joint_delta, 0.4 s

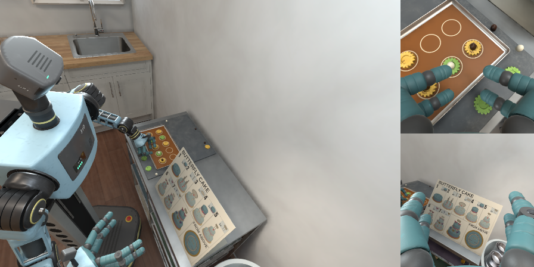R joints -8 7 58 144 -72 95 -141, 328 -267 400, 64 77 -7, 76 -60 26, 112, tips 19 -66 131, 19 66 131, -19 66 131, -19 -66 131. L joints -60 25 14 138 -150 38 -97, 306 286 58, 64 -16 -75, -23 -97 0, 35, tips 19 26 110, 19 -25 110, -19 -25 110, -19 26 110. Torso joints 765. Base. Camera 455 -445 988, 10 70 -71, 99 -1 14

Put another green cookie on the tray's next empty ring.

R500500500500501500500500 L462464471491541454371501t500500500i500500500m500499500r500500500 B500500500
